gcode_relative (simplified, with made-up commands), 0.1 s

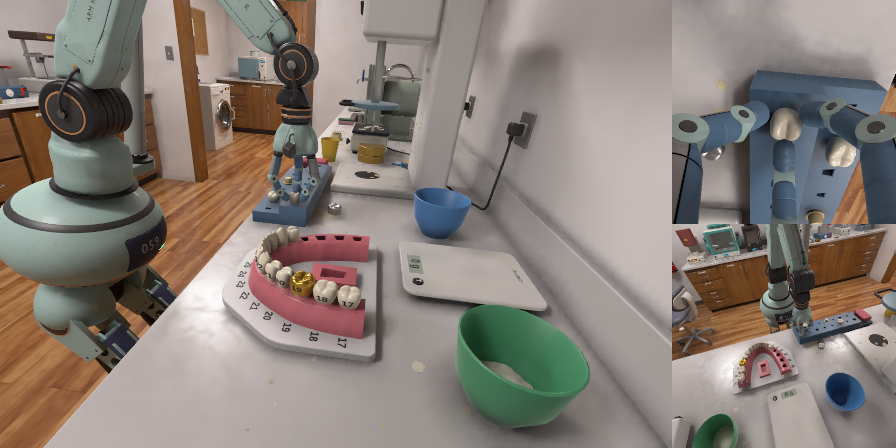R 407 3 69, 0 0 -100, -91 42 0, 27, tips 0 -21 147, 18 11 146, -19 11 146. Base. Camera 557 -659 326, -8 90 -43, 99 12 7

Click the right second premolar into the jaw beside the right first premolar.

G91 G1 X0.0 Y0.0 Z0.0 A0.0 B0.0 C0.0 S27.1
